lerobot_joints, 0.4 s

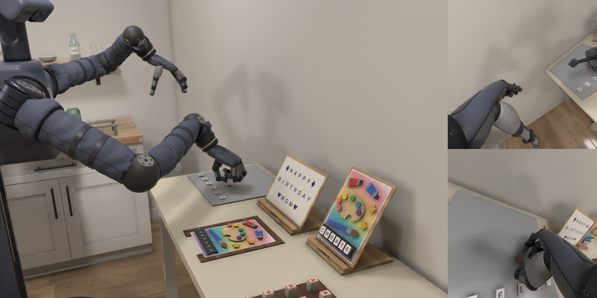R joints 55 24 -61 90 21 -94 76, 621 -142 16, -1 0 -100, 89 -46 0, 7, tips 17 31 107, 18 63 108, 6 43 74, -10 40 66, -21 39 60. L joints 98 49 -71 120 72 -96 67, 498 168 280, 0 0 -100, -100 0 0, 96, tips 15 12 123, 21 -106 124, 4 -106 125, -13 -107 122, -28 -104 102. Torso joints 633. Camera 254 -1282 495, 28 91 -29, 95 -30 -4
{"right_j1.pos": 54.9, "right_j2.pos": 24.4, "right_j3.pos": -60.9, "right_j4.pos": 89.6, "right_j5.pos": 21.3, "right_j6.pos": -93.6, "right_j7.pos": 76.3, "right_grip.pos": 7, "right_thumb_x.pos": 17.4, "right_thumb_y.pos": 31.5, "right_thumb_z.pos": 106.6, "right_index_x.pos": 18.0, "right_index_y.pos": 62.5, "right_index_z.pos": 108.0, "right_middle_x.pos": 6.2, "right_middle_y.pos": 43.5, "right_middle_z.pos": 74.4, "right_ring_x.pos": -9.9, "right_ring_y.pos": 40.5, "right_ring_z.pos": 66.2, "right_little_x.pos": -21.2, "right_little_y.pos": 39.3, "right_little_z.pos": 59.9, "left_j1.pos": 97.8, "left_j2.pos": 48.5, "left_j3.pos": -71.0, "left_j4.pos": 119.8, "left_j5.pos": 71.7, "left_j6.pos": -96.2, "left_j7.pos": 67.1, "left_grip.pos": 100, "left_thumb_x.pos": 15.1, "left_thumb_y.pos": 12.0, "left_thumb_z.pos": 123.1, "left_index_x.pos": 21.1, "left_index_y.pos": -105.7, "left_index_z.pos": 124.2, "left_middle_x.pos": 4.0, "left_middle_y.pos": -106.2, "left_middle_z.pos": 125.3, "left_ring_x.pos": -12.5, "left_ring_y.pos": -106.9, "left_ring_z.pos": 121.6, "left_little_x.pos": -28.1, "left_little_y.pos": -104.4, "left_little_z.pos": 102.2, "t1.pos": 632.6}

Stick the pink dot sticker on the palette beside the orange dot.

{"right_j1.pos": 54.0, "right_j2.pos": 23.5, "right_j3.pos": -61.4, "right_j4.pos": 88.1, "right_j5.pos": 20.1, "right_j6.pos": -92.0, "right_j7.pos": 76.8, "right_grip.pos": 7, "right_thumb_x.pos": 17.5, "right_thumb_y.pos": 31.4, "right_thumb_z.pos": 106.9, "right_index_x.pos": 17.9, "right_index_y.pos": 62.4, "right_index_z.pos": 108.1, "right_middle_x.pos": 6.1, "right_middle_y.pos": 43.5, "right_middle_z.pos": 74.5, "right_ring_x.pos": -10.0, "right_ring_y.pos": 40.6, "right_ring_z.pos": 66.6, "right_little_x.pos": -21.0, "right_little_y.pos": 39.3, "right_little_z.pos": 60.1, "left_j1.pos": 97.8, "left_j2.pos": 48.6, "left_j3.pos": -71.0, "left_j4.pos": 119.8, "left_j5.pos": 71.8, "left_j6.pos": -96.1, "left_j7.pos": 67.1, "left_grip.pos": 100, "left_thumb_x.pos": 15.1, "left_thumb_y.pos": 12.0, "left_thumb_z.pos": 123.1, "left_index_x.pos": 21.1, "left_index_y.pos": -105.7, "left_index_z.pos": 124.2, "left_middle_x.pos": 4.0, "left_middle_y.pos": -106.2, "left_middle_z.pos": 125.3, "left_ring_x.pos": -12.5, "left_ring_y.pos": -106.9, "left_ring_z.pos": 121.6, "left_little_x.pos": -28.1, "left_little_y.pos": -104.4, "left_little_z.pos": 102.2, "t1.pos": 632.7}
